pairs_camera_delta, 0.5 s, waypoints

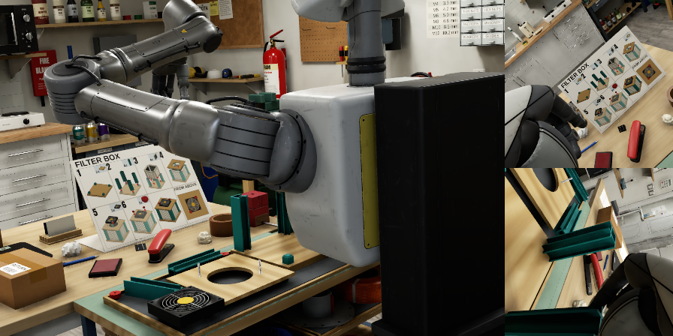R 98 59 1880, -26 73 63, -86 13 -50, 12, tips 15 31 133, 17 70 135, 7 49 67, -12 46 60. L -185 -153 1590, 7 98 20, 56 13 -82, 83, tips 9 10 133, 19 -112 135, 6 -66 118, -13 -69 123. Base. Camera 617, -7 -98 -21

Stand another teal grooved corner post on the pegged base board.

R: position x=+0 y=+0 z=+0 rotation rx=-0.1 ry=+0.0 rz=+0.2 grip=-12 thumb thumb_x=+6 thumb_y=+25 thumb_z=-9 index index_x=+3 index_y=-22 index_z=-8 middle middle_x=+0 middle_y=+0 middle_z=+0 ring ring_x=+0 ring_y=+1 ring_z=+0 | L: position x=+0 y=+0 z=+0 rotation rx=+0.1 ry=+0.0 rz=+0.0 grip=-9 thumb thumb_x=+0 thumb_y=+0 thumb_z=+0 index index_x=-2 index_y=-1 index_z=+0 middle middle_x=+2 middle_y=+20 middle_z=-38 ring ring_x=+2 ring_y=+26 ring_z=-51
